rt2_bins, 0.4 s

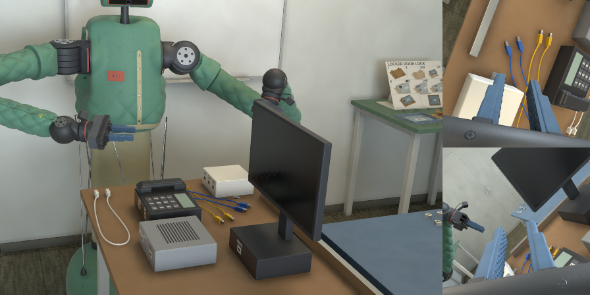R 765 -51 293, 31 95 1, 86 -28 -43, 25. L 649 418 235, 41 -31 -86, 26 -86 43, 27. Base. Camera 2467 -237 828, -91 26 -32, 25 97 5

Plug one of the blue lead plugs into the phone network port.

0 133 161 116 110 149 155 197 166 108 100 137 170 168 193 128 128 128
